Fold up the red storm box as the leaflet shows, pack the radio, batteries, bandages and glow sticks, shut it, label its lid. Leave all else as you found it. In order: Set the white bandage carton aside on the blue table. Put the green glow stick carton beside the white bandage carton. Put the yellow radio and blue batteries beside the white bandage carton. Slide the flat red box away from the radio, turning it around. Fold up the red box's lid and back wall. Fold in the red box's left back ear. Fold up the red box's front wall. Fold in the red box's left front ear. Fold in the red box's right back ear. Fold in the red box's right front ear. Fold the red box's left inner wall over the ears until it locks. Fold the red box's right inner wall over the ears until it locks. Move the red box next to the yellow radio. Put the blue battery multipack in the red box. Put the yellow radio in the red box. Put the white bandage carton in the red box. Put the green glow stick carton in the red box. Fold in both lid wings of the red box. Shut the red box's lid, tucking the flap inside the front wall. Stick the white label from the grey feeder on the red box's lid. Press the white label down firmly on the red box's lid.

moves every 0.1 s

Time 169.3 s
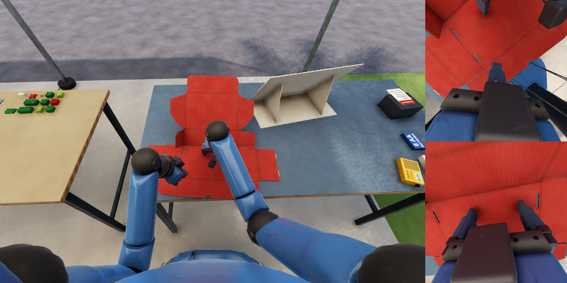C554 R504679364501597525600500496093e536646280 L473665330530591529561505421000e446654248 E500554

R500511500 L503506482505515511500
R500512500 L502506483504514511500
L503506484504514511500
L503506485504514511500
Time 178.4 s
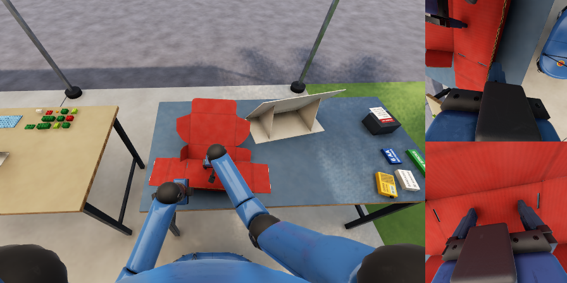C554 R504712365501597526600501495094e537647278 L473700332514591539501539408000e442654233 E500554

L506504529489501501500
L505511528491501500500
L503513523493501500500
L498504507498501500500
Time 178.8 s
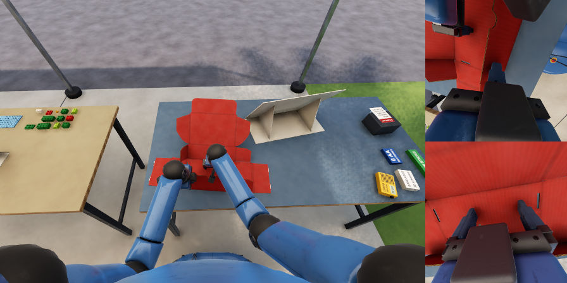C554 R504712365501597526600501495094e537647278 L475703342513596526499526403000e447654251 E500554

L493492489504500499500
L487490477510499499500
L484495470513498499500
L484502471513498499500
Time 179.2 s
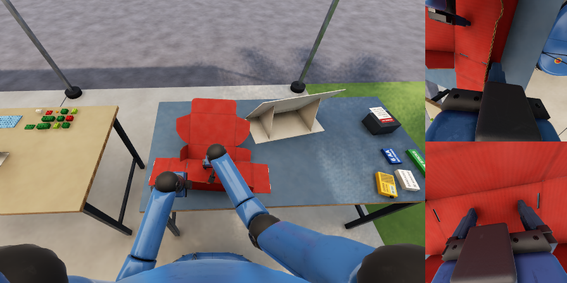C554 R503712365501597526600501495094e537647279 L470700333514592537501538407000e443654234 E500554

L485508477511498498500
L482512487503498494500
L477515497494498490500
L474516503489498488500
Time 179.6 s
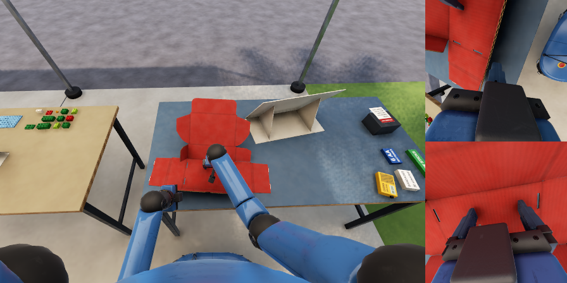C554 R504712365501597526600501495094e537647279 L462704326521588543507542410000e444651222 E500554

L474514504487499488500
L479510503490499490500
L487506502494499494500
L494503501497500497500
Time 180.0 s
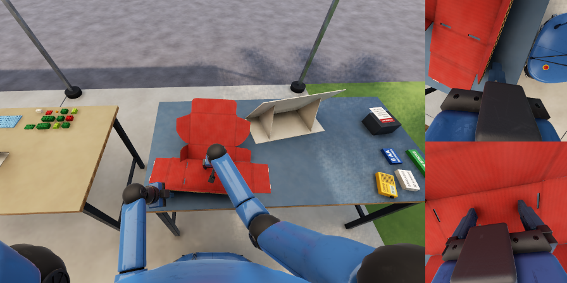C554 R504712365501597525600501495094e537647278 L453708327534589531514527405000e448653231 E500554

hold
hold
hold
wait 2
L501501501
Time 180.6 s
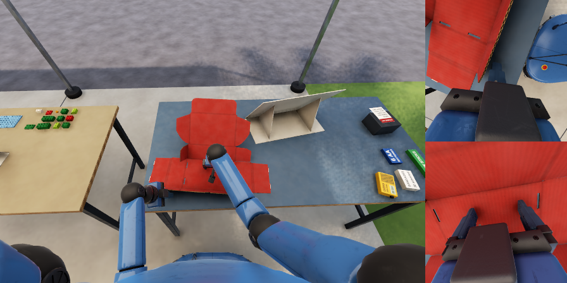C554 R503712365501597526600501495094e537647278 L452708327534589530514527405000e448653232 E500554

hold
hold
hold
L496501514498497499500
L492500526495494498500
